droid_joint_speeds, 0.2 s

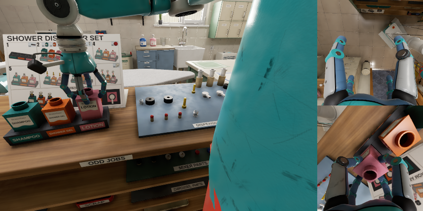R joints 69 55 -72 96 83 -82 96, 487 -254 108, 3 0 -100, 75 -66 2, 50, tips 0 -31 123, 32 0 122, 0 32 123, -32 0 123. L joints 80 67 -51 103 -78 108 -34, 436 285 323, 0 0 -100, 0 -100 0, 126, tips 0 73 123, 73 0 123, 0 -73 123, -73 0 123. Torso joints 542. Base. Head -58 31. Camera 124 -76 279, 45 -73 -52, -85 -53 0

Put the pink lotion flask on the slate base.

[0.01, -0.10, -0.01, -0.19, 0.05, -0.03, -0.11, 0.72, 0.000, 0.000, 0.000, 0.000, 0.000, 0.000, 0.000, 0.000, 0.000, 0.000, 0.000, 0.000, 0.00, 0.00, 0.00, 0.00, 0.00, 0.00, 0.00, 0.00, 0.000, 0.000, 0.000, 0.000, 0.000, 0.000, 0.000, 0.000, 0.000, 0.000, 0.000, 0.000, 0.000, 0.000, 0.000, 0.00, 0.00, 0.00]
